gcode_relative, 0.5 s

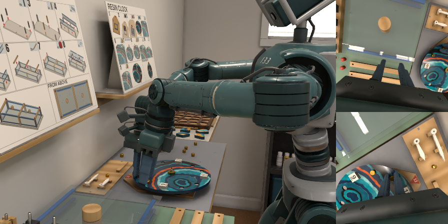R 474 132 49, 6 19 -98, 96 -27 0, 12. L 383 347 141, 20 -1 -98, -1 -100 0, 35. Base. Camera 149 1116 482, 23 -95 -22, -97 -24 2

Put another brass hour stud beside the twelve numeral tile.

T1 G91 G1 X-0.1 Y0.0 Z1.4 A0.0 B0.0 C0.0 S24.3
